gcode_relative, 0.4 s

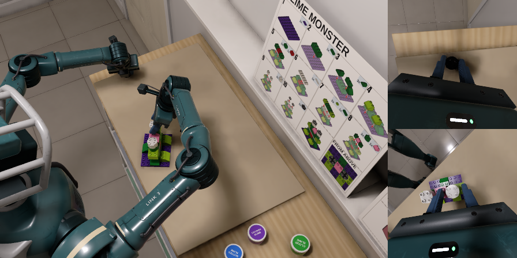R 485 32 123, -25 33 -91, 80 61 0, 44. L 636 336 28, 27 32 -91, 76 -65 0, 30. Base. Camera 2 -597 1242, 41 38 -83, 65 -76 -4

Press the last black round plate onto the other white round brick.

T1 G91 G1 X5.2 Y-5.5 Z26.1 A0.1 B-0.1 C-2.9 S46.8
T2 G91 G1 X-4.9 Y-7.6 Z35.8 A0.0 B-0.1 C-2.5 S17.9
